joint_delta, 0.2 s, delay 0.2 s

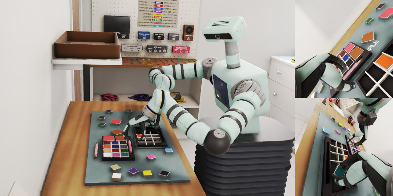R joints 87 37 -65 115 79 -85 73, 461 56 59, -1 -1 -100, 66 75 -1, 26, tips 13 18 105, 18 57 106, 3 57 105. L joints 59 56 -34 114 77 -104 84, 569 203 59, 0 2 -100, -100 6 0, 46, tips 12 -10 105, 18 -68 105, 4 -68 105. Torso joints 150. Base. Camera 712 1386 626, -15 -94 -31, -99 14 5

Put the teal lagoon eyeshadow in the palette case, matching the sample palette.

R530341522259633619042485t500506499i500496499m500498499 L432566607363537650216501t500500500i500500500m500500500
